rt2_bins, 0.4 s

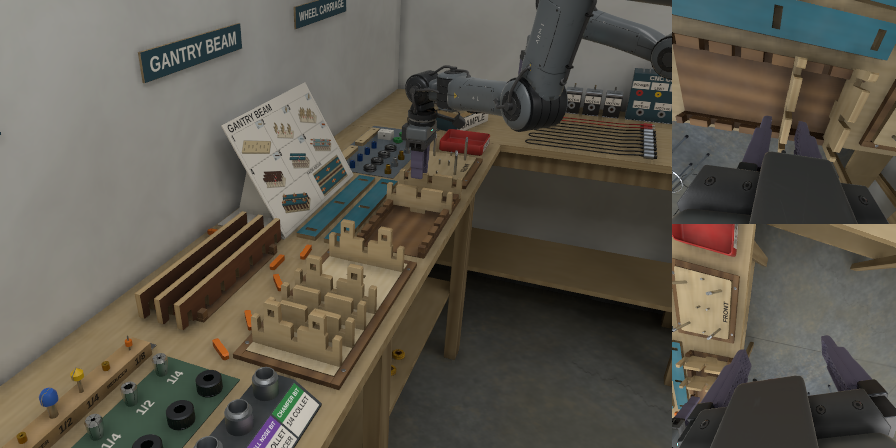R 534 -197 1125, 0 0 -100, -43 -90 0, 94. L 469 230 971, 0 0 -100, 64 -77 -1, 32. Base. Camera -703 1037 1551, 80 -39 -46, -44 -90 -1

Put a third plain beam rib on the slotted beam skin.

0 128 128 128 128 128 128 0 131 124 116 128 128 128 167 128 128 128
